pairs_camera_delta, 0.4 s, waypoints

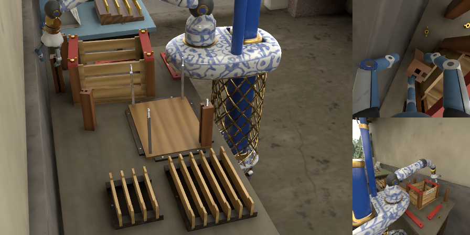R -547 -257 2036, -21 71 67, 96 4 27, 60, tips 0 -38 146, 33 19 147, -33 19 147. Base. Camera 1953, 0 -80 -59

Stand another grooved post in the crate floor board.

position x=+0 y=+1 z=+1 rotation rx=+0.0 ry=-0.1 rz=+0.1 grip=-18 thumb thumb_x=+0 thumb_y=+10 thumb_z=+0 index index_x=-10 index_y=-6 index_z=+0 middle middle_x=+9 middle_y=-5 middle_z=+0 | base forward=+0 left=+0 turn_left=+0.0
